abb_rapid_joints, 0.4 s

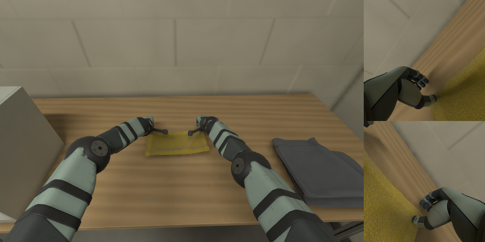R joints 82 -6 29 20 16 -9 -30, 757 -90 27, 21 2 -98, 97 13 21, 29, tips 13 18 105, 18 60 105, 3 60 105, -11 61 102. L joints 90 4 38 41 26 8 -25, 745 155 32, 23 3 -97, -97 -12 -23, 30, tips 12 -18 105, 18 -61 105, 3 -61 105, -11 -61 102. Torso joints 724. Base. Head 0 43. Camera 140 0 662, 73 0 -69, 0 -100 0
T_ROB_R: MoveAbsJ [82.1,-6.3,29.4,19.7,15.7,-9.2,-29.9], vmax, fine, tool0;
T_ROB_R: g_MoveTo 29.5;
T_ROB_R: Set_thumb [12.6,18.2,104.7];
T_ROB_R: Set_index [17.6,60.1,105.4];
T_ROB_R: Set_middle [3.4,60.3,105.3];
T_ROB_R: Set_ring [-10.6,60.8,102.3];
T_ROB_L: MoveAbsJ [90.2,3.6,38.2,41.1,25.9,8.4,-25.4], vmax, fine, tool0;
T_ROB_L: g_MoveTo 30.4;
T_ROB_L: Set_thumb [12.4,-18.1,104.6];
T_ROB_L: Set_index [17.7,-61.0,105.5];
T_ROB_L: Set_middle [3.3,-61.1,105.2];
T_ROB_L: Set_ring [-10.6,-61.2,102.2];
Set_torso [723.7];
Set_base [0.0,0.0,0.0];
Set_head [0.1,43.1];

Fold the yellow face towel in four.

T_ROB_R: MoveAbsJ [90.6,-1.3,32.2,37.2,15.2,1.3,-29.3], vmax, fine, tool0;
T_ROB_R: g_MoveTo 37.6;
T_ROB_R: Set_thumb [12.5,14.5,104.7];
T_ROB_R: Set_index [17.6,64.0,105.4];
T_ROB_R: Set_middle [3.4,64.2,105.3];
T_ROB_R: Set_ring [-10.6,64.6,102.3];
T_ROB_L: MoveAbsJ [94.4,6.0,38.2,49.0,25.7,13.8,-23.9], vmax, fine, tool0;
T_ROB_L: g_MoveTo 38.5;
T_ROB_L: Set_thumb [12.4,-15.1,104.6];
T_ROB_L: Set_index [17.7,-64.8,105.5];
T_ROB_L: Set_middle [3.3,-64.9,105.2];
T_ROB_L: Set_ring [-10.6,-64.3,102.2];
Set_base [0.1,0.0,0.0];
